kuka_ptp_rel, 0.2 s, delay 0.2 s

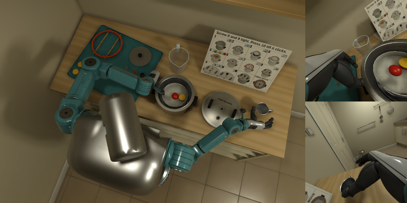R joints 4 4 37 105 -27 -45 104, 422 -603 156, 84 -29 -45, -33 -94 0, 92, tips 15 -7 124, 21 101 125, 4 100 125. L joints 73 15 -89 115 33 -98 104, 412 -16 187, 1 -13 -99, -99 -13 1, 27, tips 15 -18 125, 15 -75 126, 6 -44 74. Torso joints 419. Base. Camera -42 -202 1395, 27 14 -95, 32 -95 -5

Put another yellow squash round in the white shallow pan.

R: GRIP(92.9)
L: PTP_REL {A1 0.40, A2 7.55, A3 -0.14, A4 3.96, A5 0.53, A6 0.62, A7 -1.53}
